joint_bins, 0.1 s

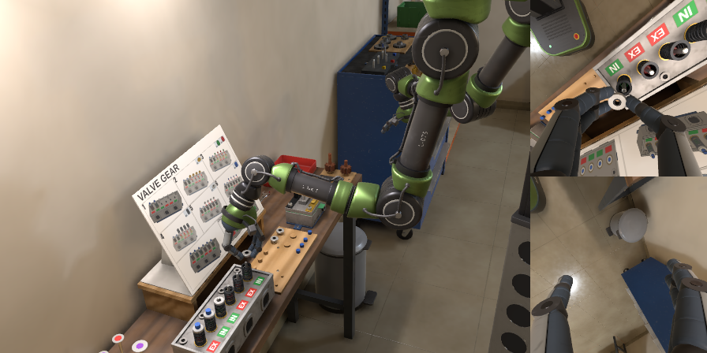R joints 20 21 71 -13 -113 -19, 559 -414 959, 27 -10 -96, 96 -1 27, 126, tips 0 -75 146, 12 74 147, -12 74 147. L joints 27 4 100 -24 -77 -140, 463 462 1004, -4 -4 -100, 37 93 -6, 15, tips 0 17 145, 12 -15 146, -12 -16 147. Torso joints 813. Base. Camera -413 1164 1867, 64 -58 -50, -70 -71 -8

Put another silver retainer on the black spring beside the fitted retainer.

128 128 128 128 128 128 255 128 128 128 128 128 128 128 128 128 137 131 124 133 132 119 1 128 128 128 128 128 128 128 128 128 128 128 128 128
